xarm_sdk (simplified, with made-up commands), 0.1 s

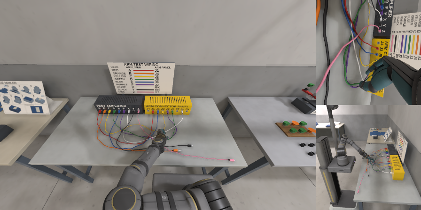R 427 115 71, 33 -59 -74, 87 48 1, 14, tips 13 21 104, 13 58 105, 6 37 62. Base. Camera 21 162 761, 71 2 -70, 3 -100 0
arm.set_servo_cartesian([427.0, 115.2, 71.1, 179.6, 42.6, 118.7])
arm.set_gripper_position(148)
arm.move_thumb(12.8, 20.7, 104.2)
arm.move_index(12.8, 57.6, 105.2)
arm.move_middle(5.7, 37.0, 61.8)
base.move(0.0, 0.0, 0.0)

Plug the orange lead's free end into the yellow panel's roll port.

arm.set_servo_cartesian([382.9, 93.1, 60.1, 180.0, 43.6, 105.5])
arm.set_gripper_position(144)
arm.move_thumb(12.6, 20.7, 104.2)
arm.move_index(13.2, 57.6, 105.2)
arm.move_middle(5.7, 37.0, 61.9)
base.move(0.1, 0.0, 0.0)
